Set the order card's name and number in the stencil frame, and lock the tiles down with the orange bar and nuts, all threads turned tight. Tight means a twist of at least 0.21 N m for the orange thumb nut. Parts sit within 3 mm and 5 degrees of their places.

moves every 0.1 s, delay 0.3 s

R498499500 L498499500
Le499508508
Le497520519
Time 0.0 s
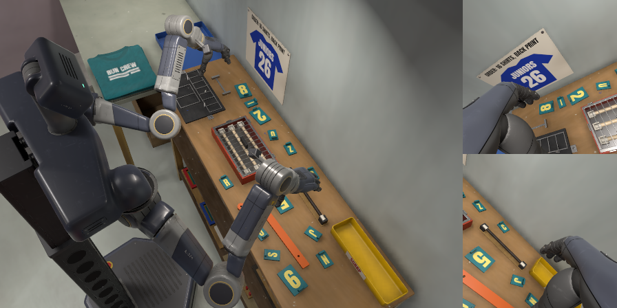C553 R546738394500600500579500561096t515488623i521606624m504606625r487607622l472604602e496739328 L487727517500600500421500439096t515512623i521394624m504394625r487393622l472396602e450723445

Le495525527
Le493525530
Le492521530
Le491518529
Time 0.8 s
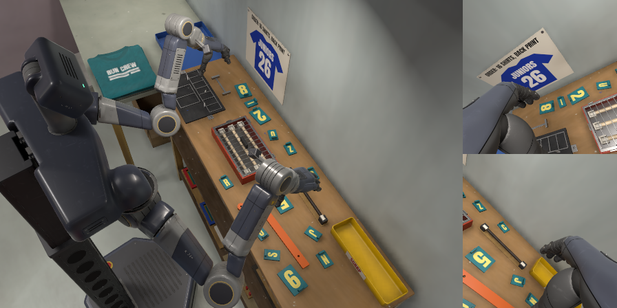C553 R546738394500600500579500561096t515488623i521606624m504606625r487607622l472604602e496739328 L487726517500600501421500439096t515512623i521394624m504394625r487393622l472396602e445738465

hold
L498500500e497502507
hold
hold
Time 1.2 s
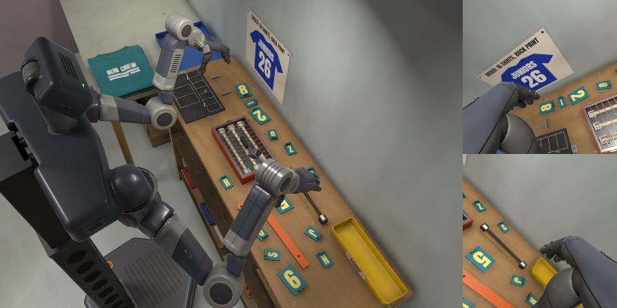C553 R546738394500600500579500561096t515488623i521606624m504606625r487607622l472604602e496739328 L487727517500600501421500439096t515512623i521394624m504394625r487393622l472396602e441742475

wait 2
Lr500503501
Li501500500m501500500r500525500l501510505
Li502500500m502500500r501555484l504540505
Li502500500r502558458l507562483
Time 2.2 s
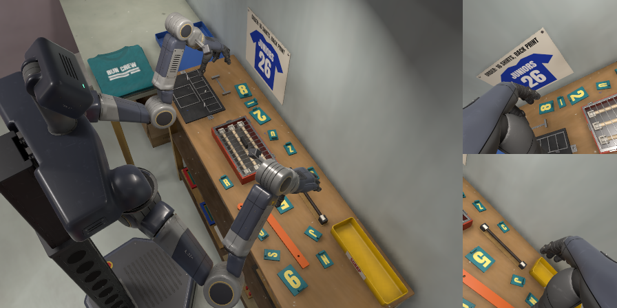C553 R546738394500600500579500561096t515488623i521606624m504606625r487607622l472604602e496739328 L487727517500600500421500439096t515512623i523395624m506394625r488448604l476439606e440742477

Lr500500498l501500498
Rr500498500 Lr500500499l501500498
Ri501500500m501500500r500475500l501490505
Ri502500500m502500500r501445484l504460505
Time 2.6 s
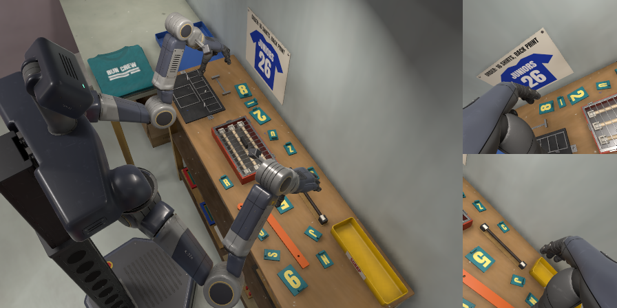C553 R546738394500600500579500561096t515488623i521606624m504606625r487607622l472604602e496739328 L487727517500600500421500439096t515512623i523394624m506394625r490460567l479462562e440742477

Ri502500500r502441458l507438483
Rr502463446l506449456
Rr501488463l503477457
Rl500498474
Rr500501497l500500494
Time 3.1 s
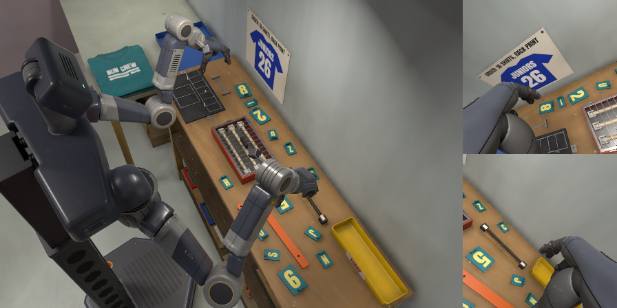C553 R546738394500600500579500561096t515488623i523605624m506606625r488551604l476561606e496739328 L487727517500600500421500439096t515512623i523394624m506394625r490460566l479462560e440742477

Rr501501499l501500498 B500499500
Rl501500498 B501493497
Rr500500499l501500498 B504483491
Rl500500499 B506472485
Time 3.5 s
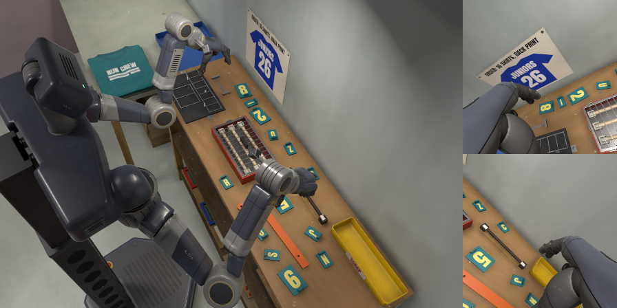C553 R546738394500600500579500561096t515488623i523606624m506606625r490540567l478538562e496739328 L487727517500600500421500439096t515512623i523394624m506394625r490460566l479462560e440742477

Rl500501499 B508462480
B509453476
B510447473
B511444472
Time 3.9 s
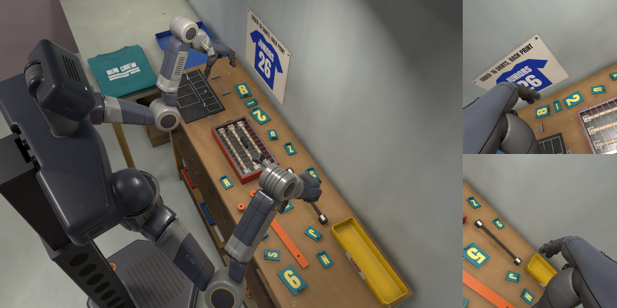C553 R550738387500600500581500559096t515488623i523606624m506606625r490540566l479538560e500739321 L494727511501600500420500441096t515512623i523394624m506394625r490460566l479462560e447742471

B511444471
B510446472
B509450474
B509455477
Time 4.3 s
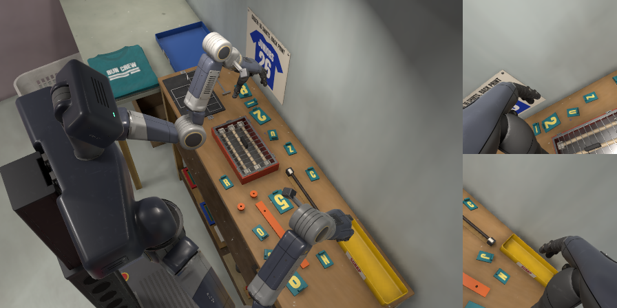C553 R567739357500600500585500553096t515488623i523606624m506606625r490540566l479539559e510739297 L521727486500600500415500447096t515512623i523394624m506394625r490460566l479462560e470742451

B507463481
B505473486
B503485491
hold
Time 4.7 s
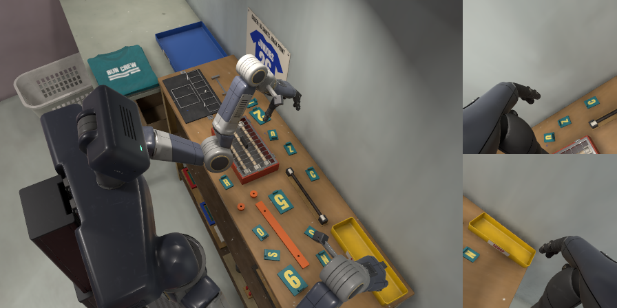C553 R580739328500600500589500546096t515488623i523606624m506606625r490540566l479539559e519739273 L545726460500600500411500454096t515512623i523394624m506394625r490460566l479462560e491742430

hold
hold
hold
hold
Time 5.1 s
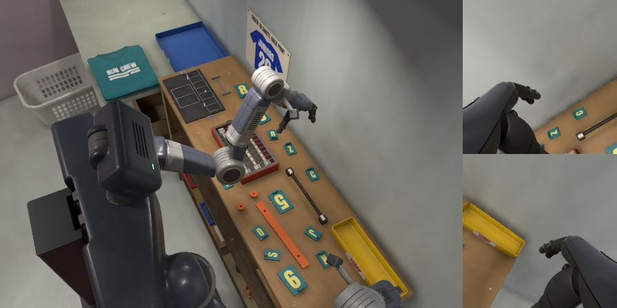C553 R584739317500600500590500543096t515488623i523606624m506606625r490540566l479539559e521739264 L552726450500600500410500457096t515512623i523394624m506394625r490460566l479462560e498742422

hold
hold
hold
hold
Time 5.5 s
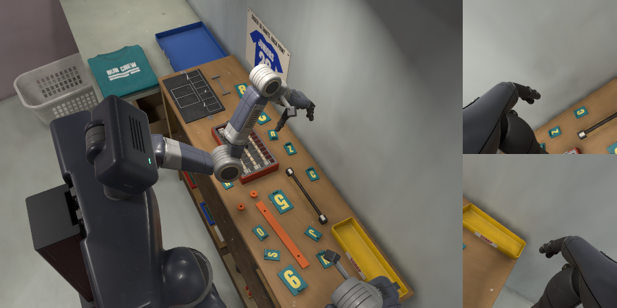C553 R583738318500600500590500543096t515488623i523606624m506606625r490540566l479539559e521739264 L552727451500600500410500457096t515512623i523394624m506394625r490460566l479462560e497742422

hold
R498508509500493500500t500505501i500491501m500494500 L493508492500508500500t500495501i500509501m500506500
R497518519500486500500t500512501i500485501m500488500 L487518482500517500500t500488501i500515501m500512500
R496526529500479500500t500512501i501486500m500488500 L482525475500524500500t500488501i501514500m500512500e490523478
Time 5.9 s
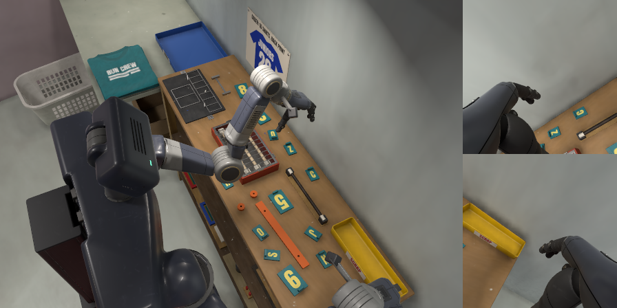C553 R583738318500600500590500543096t515488623i523606624m506606625r490540566l479539559e521739264 L552727451500600500410500457096t515512623i523394624m506394625r490460566l479462560e497742422

R495532536500473500500t500513500i501489500m500488500 L479530471500529500500t500487500i501511500m500512500e493515449
R494536540500470500500t500512500i500488500m500488500 L477533467500531500500t500488500i500512500m500512500e495502428
R494538541500469499500t500513500i500487500m500488500 L476535466500532500500t500487500i500513500m500512500e494490425
R494539541501468499500t500512500i500488500m501488500 L475536466500533500500t500488500i500512500m500512500e493479432
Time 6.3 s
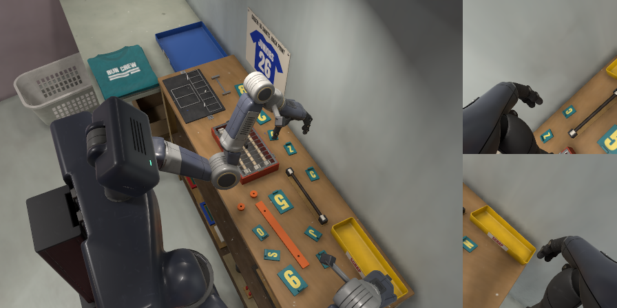C553 R583746325499600500580500560080t515498624i523591625m506596625r490540566l479539559e521743267 L547733444500600500402500478080t515502624i523409625m506404625r490460566l479462560e494749417

R495538542501468500500t500511500i500488500m501488500 L475537467500534501500t500489500i500512500m500512500e492472441
R495538543500468500500t500510500i500488500m500488500 L475537467500534501500t500490500i500512500m500512500e491470451
R494538543500468499500t500509500i500490500m500488500 L475537466500534500500t500491500i500510500m500512500e490470461
R494538542500469499500t500510500m500489500 L475536466500534500500t500490500m500510500e489475468
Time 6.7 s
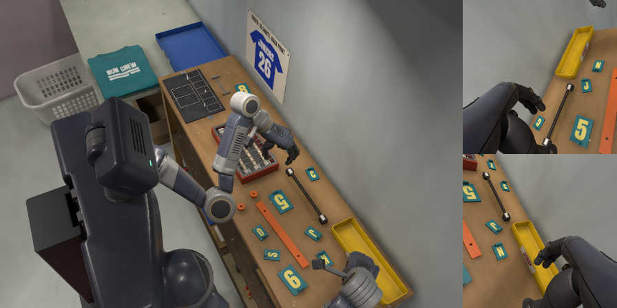C553 R581762343500600500544500590050t515513624i524576625m506581625r490540566l479539559e523751275 L538749429501600500403501526050t515487624i524424625m506419625r490460566l479462560e491746386

R494538541500469499500t500509500i500497500m500494500 L476535466501533500500t500491500i500503500m500505500e488482475
R495538539501469499500t500504500m500497500 L476535466501533500500t500496500m500503500e487488479
R495537536501471500500i500498500m500498500 L476535466500534500500i500502500l500499500e487494483
R496532525500480499500t501507498i499495499m500495498r500500499l500500499 L476535467500533500500t501492497i499505498m500506498r500500498l500499498e485501486
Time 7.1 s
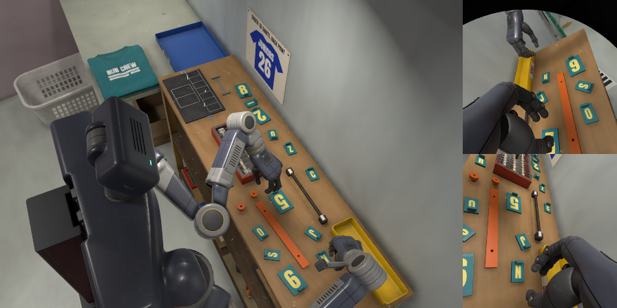C553 R579780362500600499497501600024t515525624i524564626m507566626r490540566l479539559e530752287 L527765414500600499428501570025t515475625i524436625m506434626r490460566l479462560e486734368

R498524513500490499500t500502500i499500500m500500499r500500501l500499500 L477534469500531500500t500498500i499500500m500501500r500499500l500499500e483504486
R498513504i500502500m500501500l500500501 L481527474500526500500i500498500r500500501e487501489
R498504500r500500501l500500501 L485519480500519500500r500500501l500500501e492497492
L492510489499510500500e497497496
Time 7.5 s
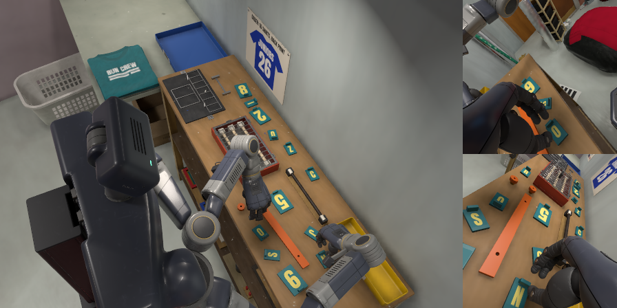C553 R578796377500600499458500591015t515531624i524561625m507561625r490540566l479539559e537751302 L517781399500600500471500596015t515469624i524439625m506438625r490460566l479461559e479731359

Le501499500
L499500502500500500500
hold
hold
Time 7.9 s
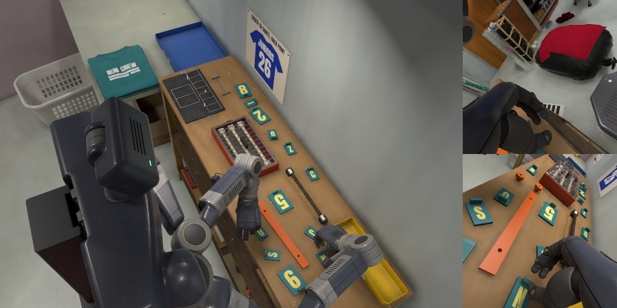C553 R578800377500600500455500589016t515531625i524562625m507562625r490540567l478539560e537752304 L511791390500600500500500600016t515469624i524438625m506438625r490460566l479461560e475731355

hold
L498499500
R498498500 L498499500
hold
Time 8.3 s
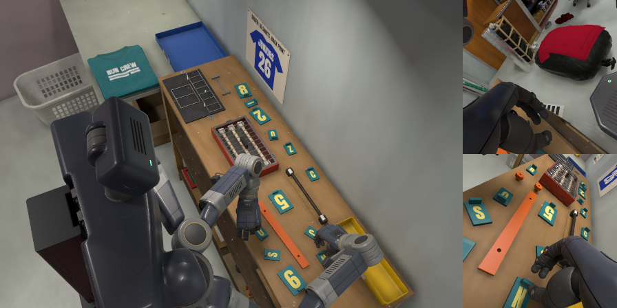C553 R578800378500600500455500589016t515531625i524563625m507562625r490540567l478539560e537752304 L511791390500600500500500600016t515469625i524438625m506438625r490460566l479461560e475731355

hold
hold
R498507500
R498515499t500505500i500496500m500496500
R498515499t500506500i500495500m500495500
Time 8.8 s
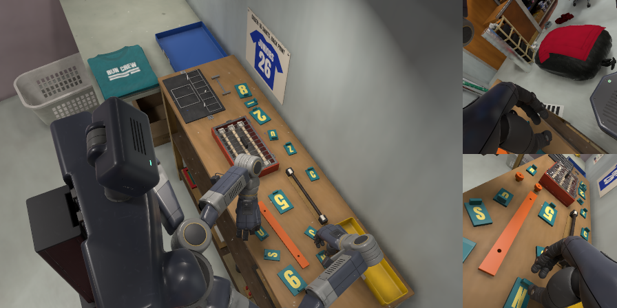C553 R577799377500600500455500589016t515531625i524563625m507562625r490540567l478539560e537752304 L511791390500600500500500600016t515469625i524438625m506438625r490460566l479461560e475731355

R498510500t500506500i500495500m500495500
R498505501t500505500i500495500m500495500
Rt500505500i500495500m500495500
Rt500500499m499500500
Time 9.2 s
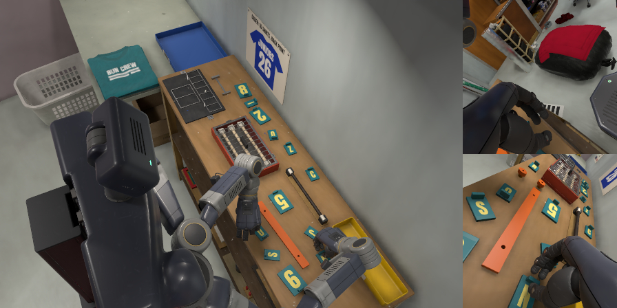C553 R577804377500600500455500590009t515535625i524560625m507559625r490540567l478539560e536753304 L511791390500600500500500600016t515469625i524438625m506438625r490460566l479461560e475731355

Rt500506498i499498499m499498499r500500499l501500499
Rt501512496i499497498m499496498r500500497l501500497
Rt501516495i499495498m500494497 Le499506502
Rt501514495i499494498r500500497l501500497 Le497511502
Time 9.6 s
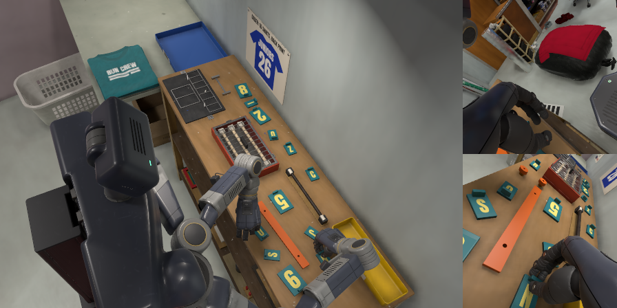C553 R577806377500600500455500590004t515537625i524556626m507556626r490540567l478539560e536754305 L511791390500600500500500600016t515469625i524438625m506438625r490460566l479461560e475731355

Rr500500497l501500497
Ri498493497m500493497r500500497
Rr500500497l500500498
Rr500500497l500500498
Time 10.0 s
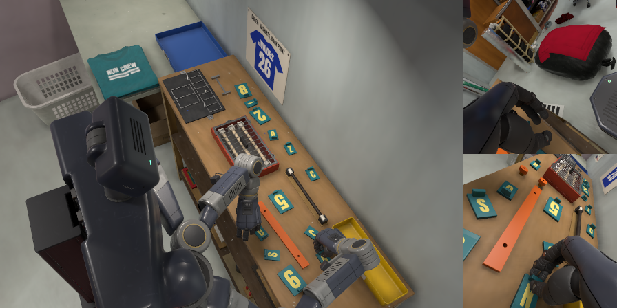C553 R577806377500600500455500590002t515538624i524556626m506556625r490540563l479539557e535754305 L511791390500600500500500600016t515469625i524438625m506438625r490460566l479461560e474734355

hold
Ri499494498r500501497l500501498
R499493500 L503499497500499500500
R499480499 L511500489500496500500e502485496
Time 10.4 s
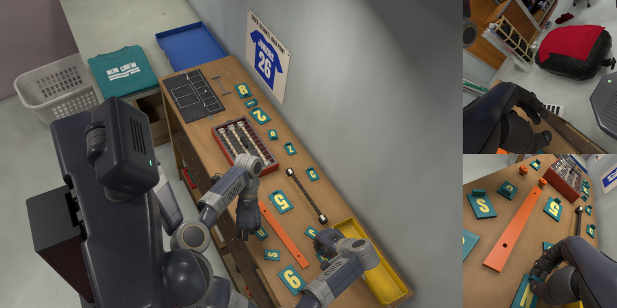C553 R577806377500600500455500590002t515538624i523556625m507556625r490540559l479539554e535754305 L511791390500600500500500600016t515469625i524438625m506438625r490460566l479461560e474734355

R502471492 L520501480500492500500e504470493
R509469478r500501499l500501499 L527502473500488500500e503468493
R515475466 L532503469500487500500e500476494
R520486457 L534503467500486499500
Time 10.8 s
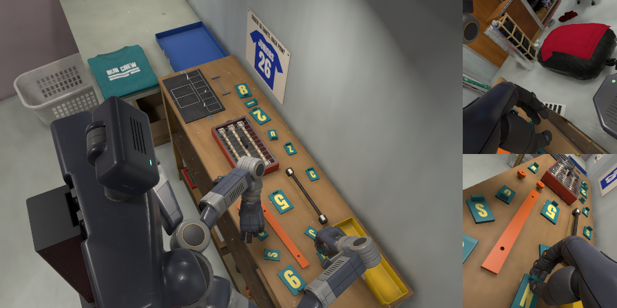C553 R577800377500600500455500589002t515538624i524556625m507556625r490541557l479540552e536753304 L514791387500600500496500600016t515469625i524438625m506438625r490460566l479461560e474731354

R521495453r499502499l500501500 L535502467500486499500
R521497453e503488487 L534502468500486499500
R521497453500500500500e505485489 L534502468500486499500
R521497453e506484493 L534503467500486499500
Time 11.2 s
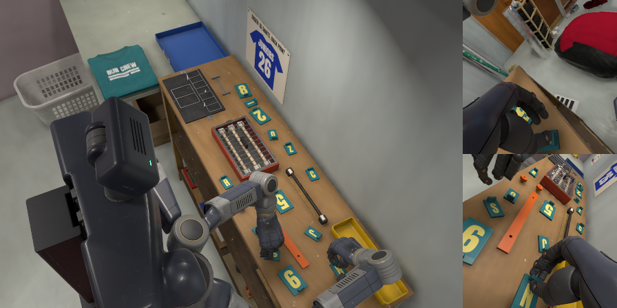C553 R585792360500600500455500590002t515538624i524556625m507556625r490542556l478541551e537748297 L529792373500600500476500597016t515469625i524438625m506438625r490460566l479461560e474721351

R519497458e507484497 L534504467500486499500
R515498467e507485500 L533505469500486499500
R509498479 L528508474500488499500
R503498492 L518514484500492499500
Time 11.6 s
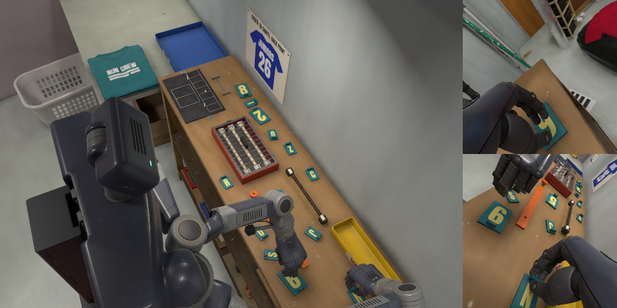C553 R595791340500600501456499590002t515538624i524556625m507556625r490543556l478542551e538743292 L545794358500600500456500590016t515469625i524438625m506438625r490460566l479461560e473719350

L508515493
hold
hold
L498500500
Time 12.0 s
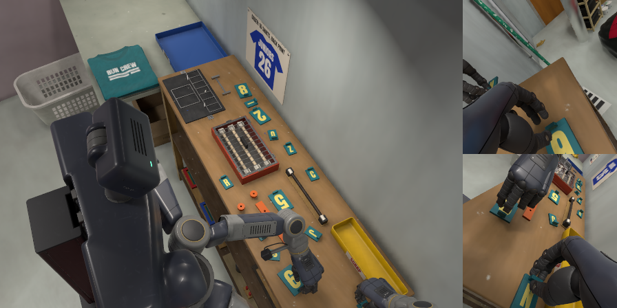C553 R599791332500600500456500590002t515538624i524556625m507556625r490543556l478542551e540738292 L556799348500600500444500583016t515469625i524438625m506438625r490460566l479461560e474722352

hold
hold
hold
R498500501 L499499502
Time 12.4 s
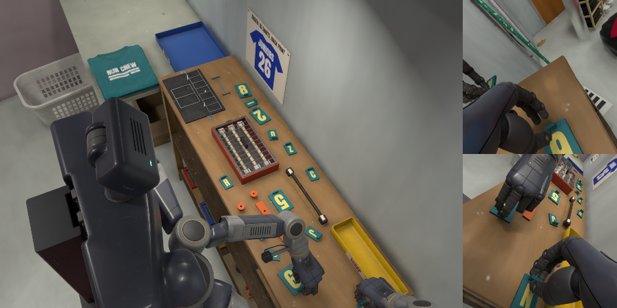C553 R599791332500600500456500590002t515538624i524556625m507556625r490543556l478542551e540738292 L556800348500600500443500582016t515469625i524438625m506438625r490460566l479461560e474723352

hold
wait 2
L498507500500499500500
L498514500t500495500i500503500m500504500
L499514500500499500500t500494500i500504500m500505500
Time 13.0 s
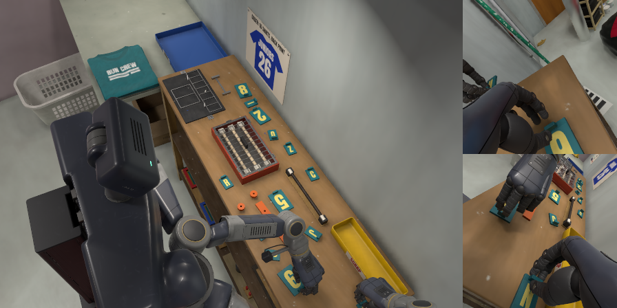C553 R599791332500600500456500590002t515538624i524556625m507556625r490543556l478542551e540739292 L556800348500600500444500583016t515469625i524438625m506438625r490460566l479461560e474723352

L499510501t500494500i500504500m500505500
L498505501t500495500i500504500m501500500
Lt500495500i500504501
Lt500500499i500504500
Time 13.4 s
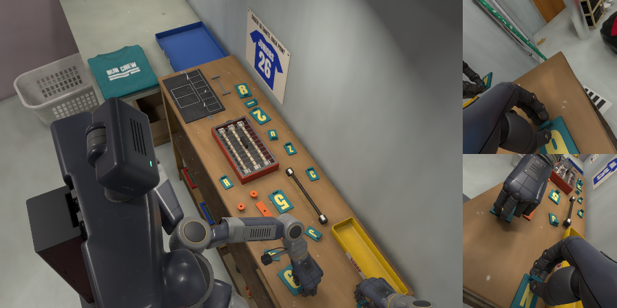C553 R599791332500600500456500590002t515538624i524556625m507556625r490543556l478542551e540739292 L556804348500600500443500582010t515465625i524440625m506441626r490460566l479461560e475726353

L499500500t500496498i500501499m500503499
L499500500t501491497i499503498m499506498r500500498l500500498
Lt501486495i499504497m499507497r500500497
Li499505498r500500497l501500497
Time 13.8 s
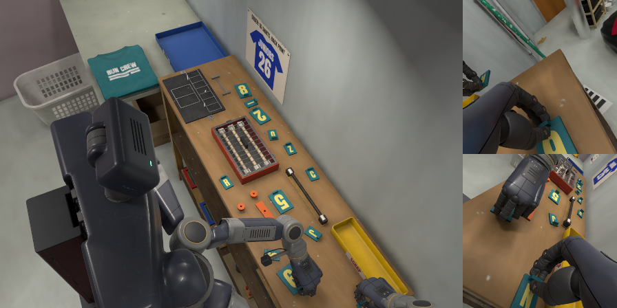C553 R599791332500600500456500590002t515538624i524556625m507556625r490543556l478542551e540739292 L556806348500600500442500582005t515462625i524443626m507441626r490460566l479461560e475727353

R496498505500503500500 L498492501i499506498r500500497
R493496514500509500500t502513496m499492496 L498479501r500500497l501499498
R489495524500516499500 L491468508500507500500t501488496r500500497l500500498e502481497
R484494533500522499500 L479463521500520500500r500500497l500500498
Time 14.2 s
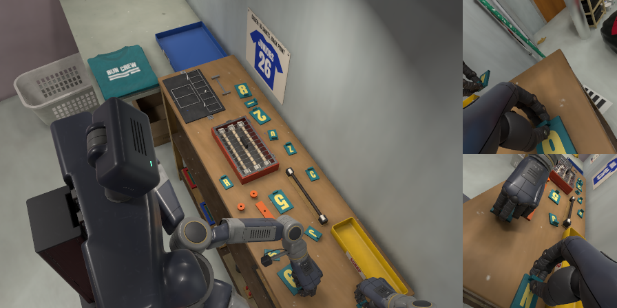C553 R599791332500600500456500590002t515538624i524556625m507556625r490543556l478542551e540739292 L556806348500600500442500582003t515460624i524443625m506443625r490460564l479461558e475727353

R482492538500525500500 L469468533500529500500
R483492539500526500500 L463478541500532500500r500499497l500499498
R485493534500523500500e488514497 L465487539499529501500e512500510
R488494526501517500500e492508498 L472492530500522501500e510500509
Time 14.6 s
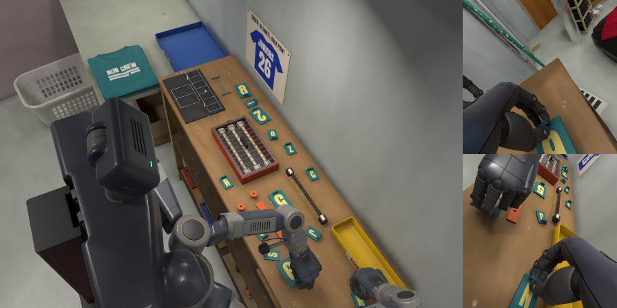C553 R595790342501600500477500597002t516538625i524556625m507555625r490543556l478542551e535746287 L552794352500600500454500589003t515461624i524443625m506443625r490460560l479460555e475720352

R492496515501511500500 L482495517500514501500r499499498l500499498
R496498506 L491498507
L497499502
R499499500 Lr500498499
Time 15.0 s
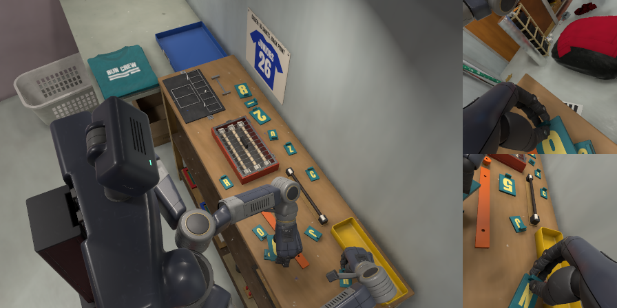C553 R589787356501600500510500600002t516538625i524556625m507555625r490543556l478542551e529752286 L538787367501600500493500600003t515461624i524443625m506443625r490459558l479459553e478720354

hold
B500502501
B501507503
B503515506
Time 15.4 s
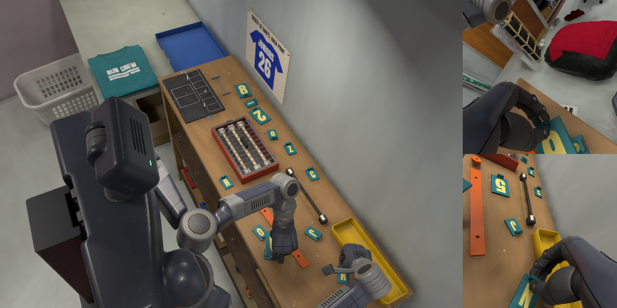C553 R588787358500600500514500599002t516538625i524556625m507555625r490543556l478542551e529753286 L537787369500600500498500600003t515461624i524443625m506443625r490458556l478458551e479720355

B504523509
B505531512
B506538515
B507544517
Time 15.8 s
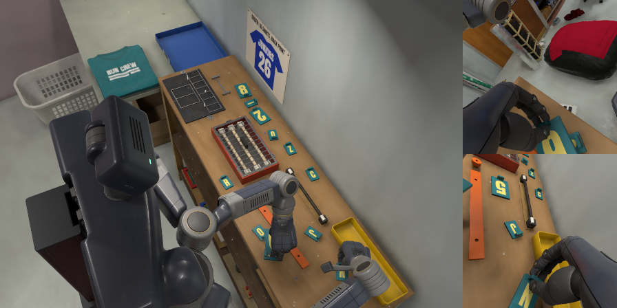C553 R588787361500600501513499599002t516538625i524556625m507555625r490543556l478542551e528753290 L536787372500600500497500600003t515461624i524443625m506443625r490457556l478458551e478720359

B508550519
B508555521
B509560524
Rt500513496m499494497 B509563525
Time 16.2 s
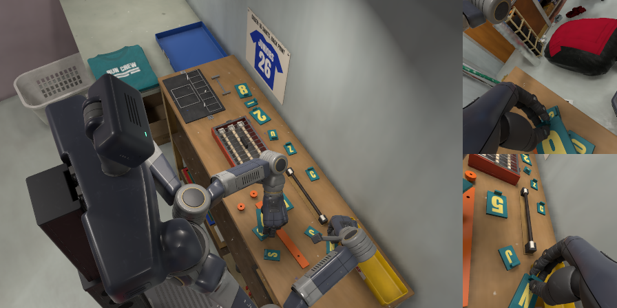C553 R582787384500600500508500600002t516538625i524556625m507555625r490543556l478542551e526753310 L530787393500600500493500600003t515461624i524443625m506443625r490457556l478458551e473720376

B510566526
B510568527
B510569527
B510569527
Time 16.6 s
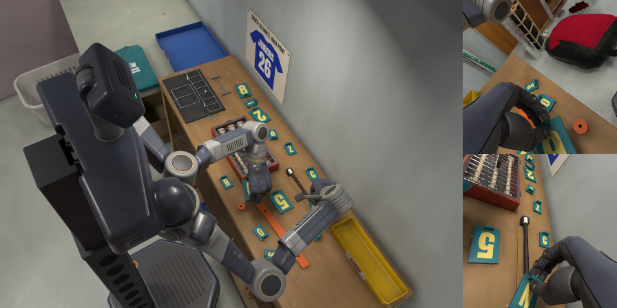C553 R572787420500600500501500600002t516538625i524556625m507555625r490543556l478542551e521753341 L519787424500600500486500599003t515461624i524443625m506443625r490457556l478458551e464720404

B510568527
B510566526
Lt501489496i498507497 B509564525
B509560524
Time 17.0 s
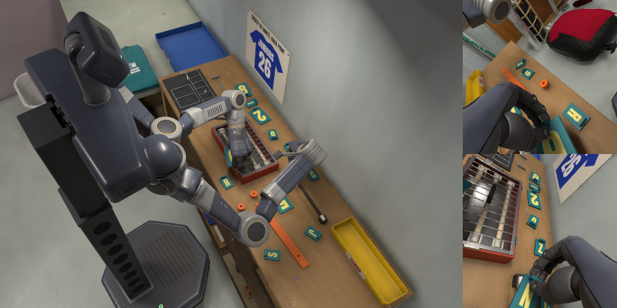C553 R556787460500600500493500600002t515538625i524556625m506555625r490543556l478542551e513753377 L504787461500600500478500597003t515461624i524443625m506443625r490457556l478458551e450720435

B508556522
B508551520
B507545518
B506538515
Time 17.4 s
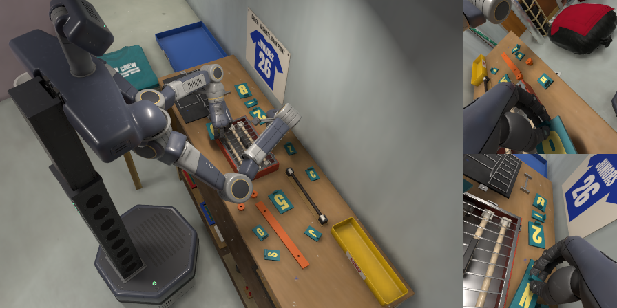C553 R539787497500600500485500599002t515538625i524556625m506555625r490543556l478542551e502753411 L486787493500600500470500595003t515461624i523444625m506443625r490457556l478458551e435720463

B505531512
B504524509
B503517507
B501509504
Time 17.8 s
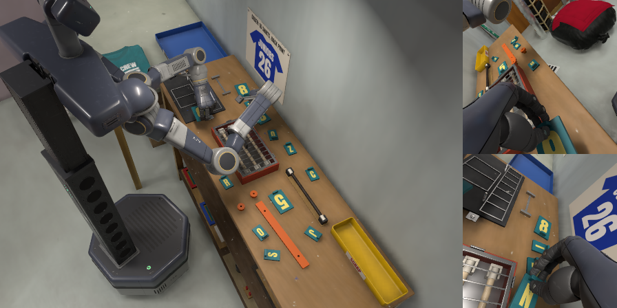C553 R525787522500600500480500598002t515538625i524556625m506555625r490543556l478542551e493753434 L472787515500600499465501594003t515461624i523444625m506443625r490457556l478458551e423720482

hold
hold
hold
hold
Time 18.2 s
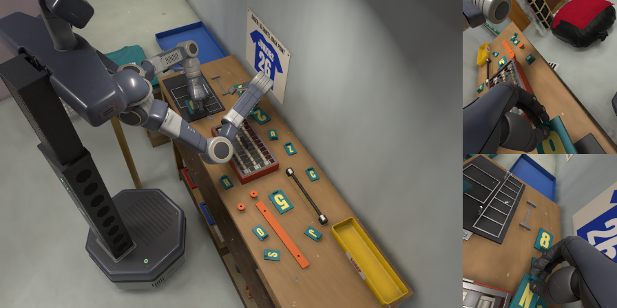C553 R519787532500600500478500597002t515538625i524556625m506555625r490543556l478542551e489753443 L466787524500600499463501593003t515461624i523444625m506443625r490457556l478458551e418720490

hold
hold
hold
hold
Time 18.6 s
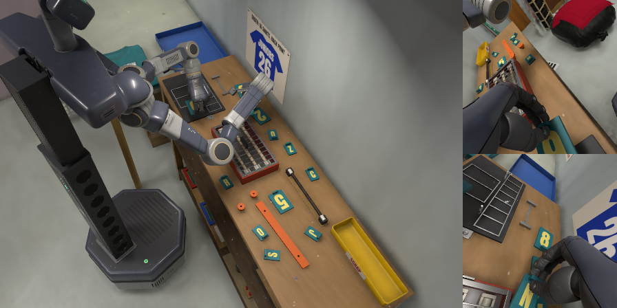C553 R519787531500600500478500597002t515538625i524556625m506555625r490543556l478542551e489753443 L467787523500600500463500593003t515461624i523444625m506443625r490457556l478458551e418720490

hold
R489500510501507499500 L489500508
R479502522501516499500 L478501518499499500500
R468503533500523498500 L466501527499498501500e504504509
